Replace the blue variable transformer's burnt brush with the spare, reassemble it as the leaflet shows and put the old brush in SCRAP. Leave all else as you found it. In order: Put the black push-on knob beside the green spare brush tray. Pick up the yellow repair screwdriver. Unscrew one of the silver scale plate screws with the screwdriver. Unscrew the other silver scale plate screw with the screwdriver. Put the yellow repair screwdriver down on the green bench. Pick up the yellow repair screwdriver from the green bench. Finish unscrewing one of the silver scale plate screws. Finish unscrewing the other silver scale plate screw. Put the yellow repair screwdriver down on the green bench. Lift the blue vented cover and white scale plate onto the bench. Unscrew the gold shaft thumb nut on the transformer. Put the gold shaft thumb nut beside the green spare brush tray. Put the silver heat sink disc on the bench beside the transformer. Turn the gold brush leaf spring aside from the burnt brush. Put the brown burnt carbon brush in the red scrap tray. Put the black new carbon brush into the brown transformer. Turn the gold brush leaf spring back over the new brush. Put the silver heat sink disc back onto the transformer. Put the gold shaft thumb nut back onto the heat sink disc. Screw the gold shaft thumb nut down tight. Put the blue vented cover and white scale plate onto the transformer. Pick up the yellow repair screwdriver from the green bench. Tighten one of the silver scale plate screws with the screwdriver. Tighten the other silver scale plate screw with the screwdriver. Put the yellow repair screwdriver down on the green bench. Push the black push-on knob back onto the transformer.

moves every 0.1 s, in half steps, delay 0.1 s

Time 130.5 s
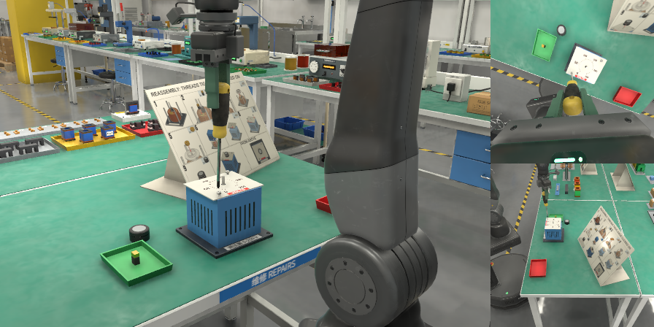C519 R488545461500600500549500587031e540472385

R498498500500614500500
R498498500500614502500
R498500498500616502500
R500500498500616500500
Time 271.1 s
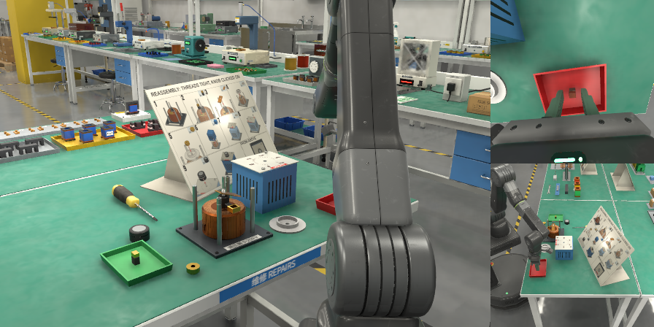C519 R563613512499600500577501564034e545492444

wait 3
R495486495500502500500
R485468490500506500500
R461450476500516500500
R432440459500528500500
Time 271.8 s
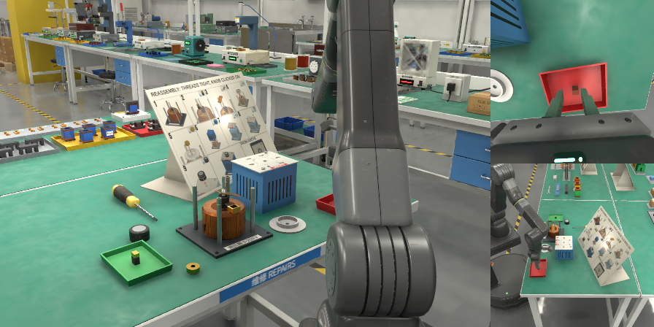C519 R561608510499600500579501561034e544491442

R409438447500534500500
R403438444500536500500
R403438444498538500500
R405438445498538500500
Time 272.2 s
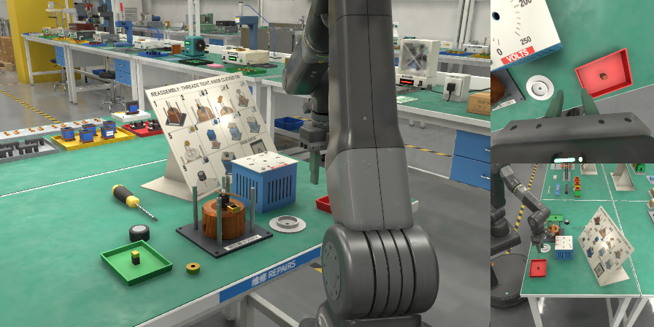C519 R542595499500600500592500539034e538482426

R404442442500536500500
R402448440500536502500
R398460439500538502500
R396474439498538502500
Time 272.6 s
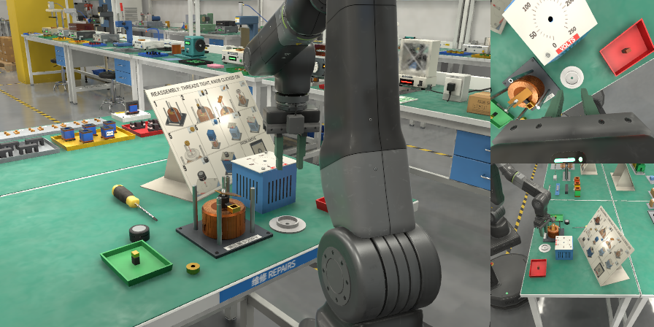C519 R522583487500600501599500512034e534477410

R392484439500538502500
R391494436500538502500
R391498434498536502500
R391500436498536502500
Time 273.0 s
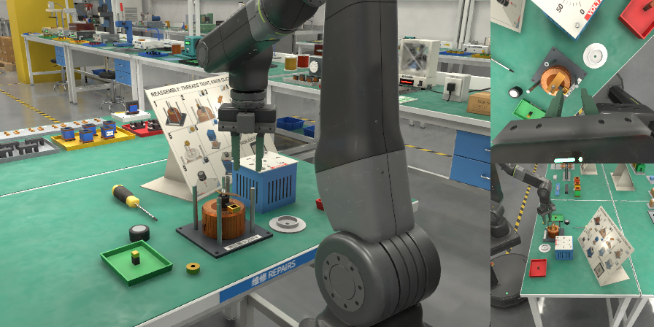C519 R499581473500600501599500484034e531475400

R391502436500538502500
R391504436500538502500
R394514439500538502500
R402530442500538502500
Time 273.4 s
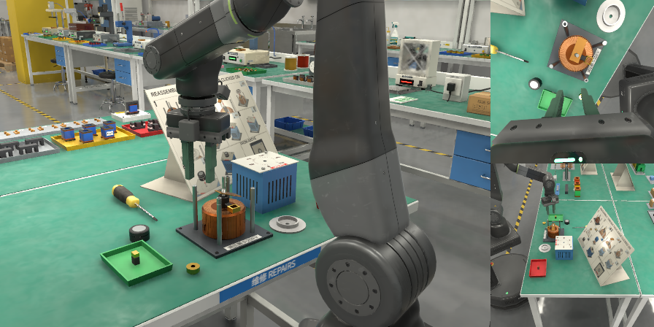C519 R476581459500600501590500457034e526475397

R411552448498536502500
R418570453498536502500
R429578461500534502500
R442574467500530502500
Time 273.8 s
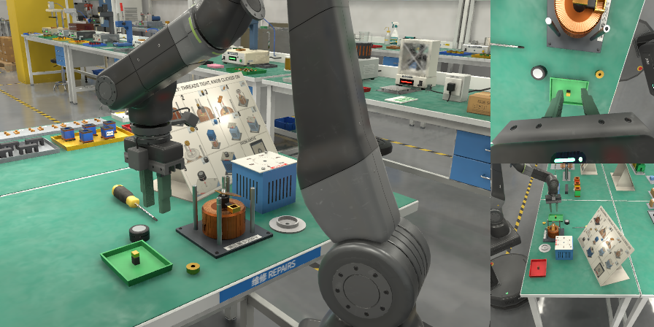C519 R458593449500600500576500434034e514478399

R459558475500522502500
R474536484500514502500
R487518490500508500500
R495508495
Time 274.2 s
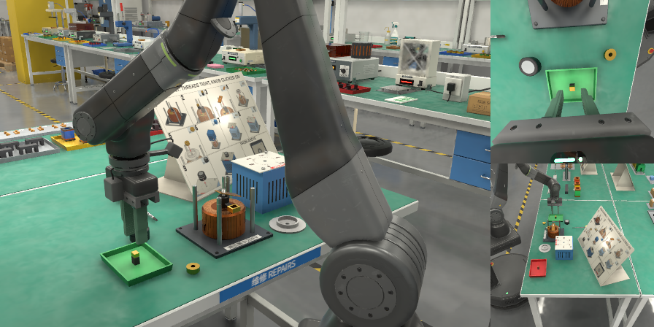C519 R450604444500600500565500424034e503482401

R498504498
hold
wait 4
R502498500
R504498501
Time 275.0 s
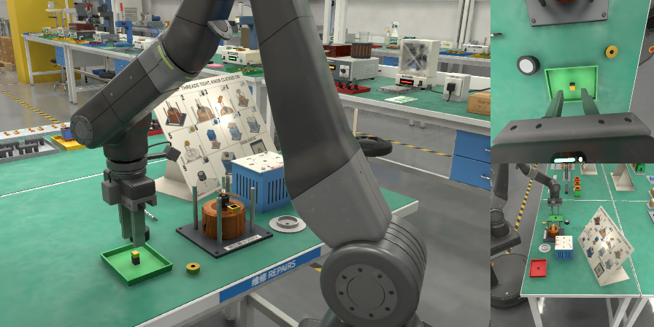C519 R449605443500600500565500424034e502482401

hold
hold
hold
R500508498500506502500
R500520498500510502500
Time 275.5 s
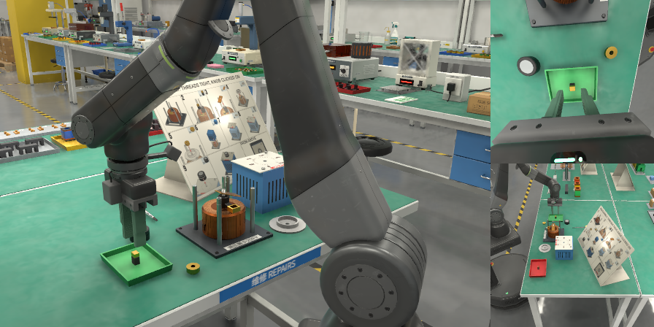C519 R450605444500600500564500423034e502482401

R500530498
R500532498500502500500
R502524498
R502516498
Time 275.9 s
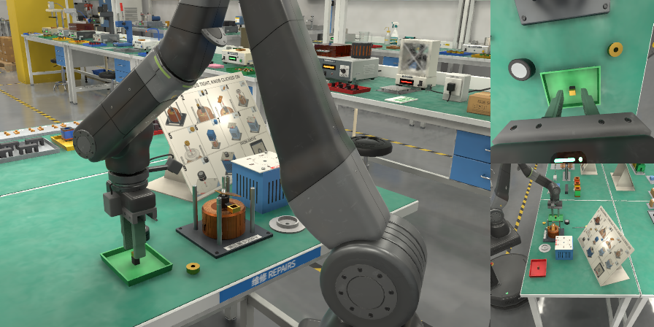C519 R450611443500600500561500421034e498484403

hold
R500502500
hold
hold
hold
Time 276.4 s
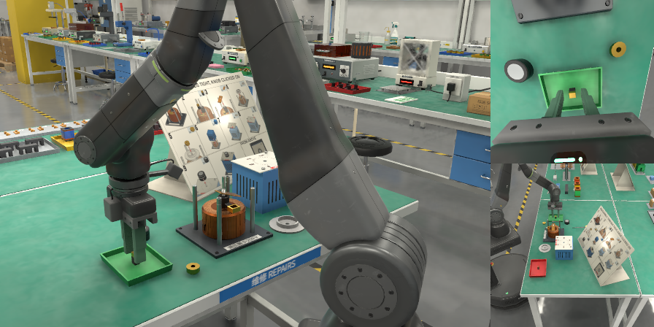C519 R450613444500600500561500421034e497485403

R502498498500500500466
hold
hold
hold
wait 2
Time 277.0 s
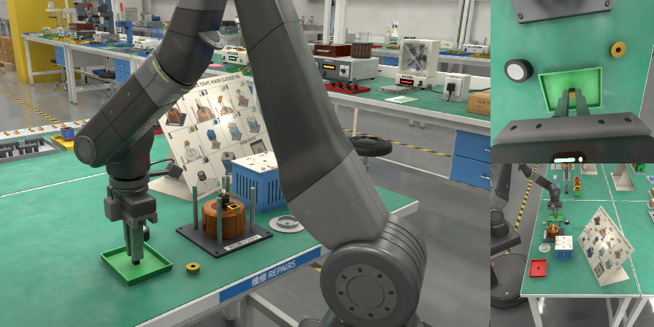C519 R450613443500600500561500421012e497485403

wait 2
R502490500
R502476500
R508456503500492500500
R521432507500474500500
R536414516500454500500
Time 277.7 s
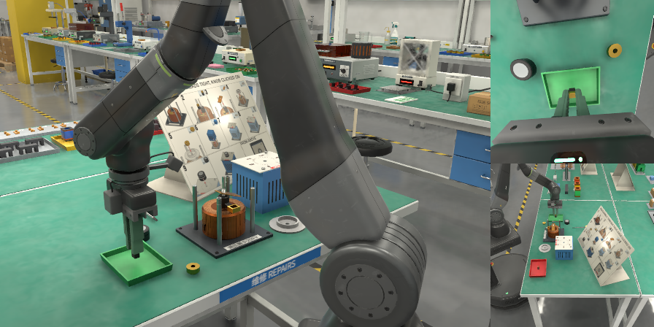C519 R450608444500600500563500422012e500483402

R549404524500434500500
R558408529500422500500
R566416533502420498500
R573432538502420498500
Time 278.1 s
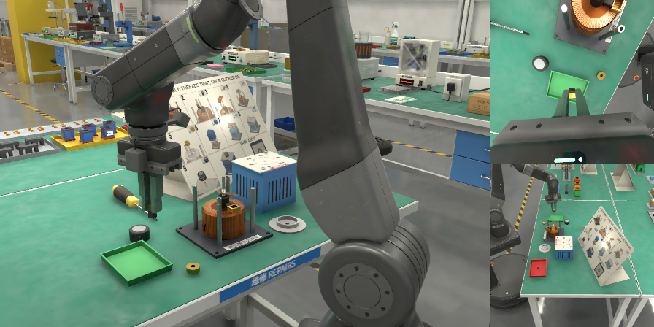C519 R460589449499600499591501458012e516477398

R582450543500418498500
R590472546500418498500
R597488550500420498500
R594502547500428498500
